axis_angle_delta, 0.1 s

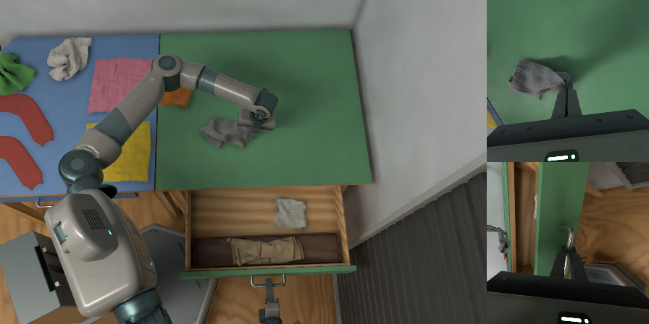R 440 -268 727, 35 71 -62, -26 -56 -79, 12. L 622 244 864, -19 9 -98, 83 -51 -21, 2. Base. Camera 298 -313 2357, 16 30 -94, 88 -47 1

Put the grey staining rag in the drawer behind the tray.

right position: 0.0 -0.1 -0.1; rotation: 0.01 0.95 -0.31 0.3; gripper: 0.6
left position: 2.0 -0.9 -1.4; rotation: -0.15 -0.99 0.00 2.0; gripper: 0.0
base: 0.0 0.0 0.0
